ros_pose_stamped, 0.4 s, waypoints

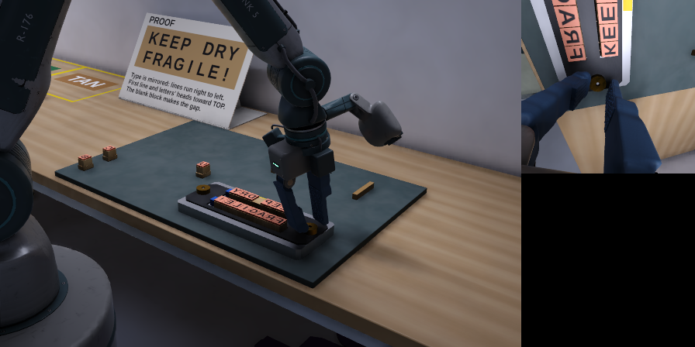R 459 -226 60, 19 -6 -98, 93 -32 20, 27. Base. Camera -260 -699 523, 70 58 -41, 64 -77 1
pose: {position: {x: 0.4589, y: -0.2262, z: 0.0605}, orientation: {x: 0.809, y: 0.579, z: 0.061, w: 0.082}}
gripper: {position: 0.0267}
base: {forward: 0.0000, left: 0.0000, turn_left: 0.000}

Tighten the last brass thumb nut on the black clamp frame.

pose: {position: {x: 0.4589, y: -0.2172, z: 0.0607}, orientation: {x: 0.518, y: 0.849, z: 0.094, w: 0.050}}
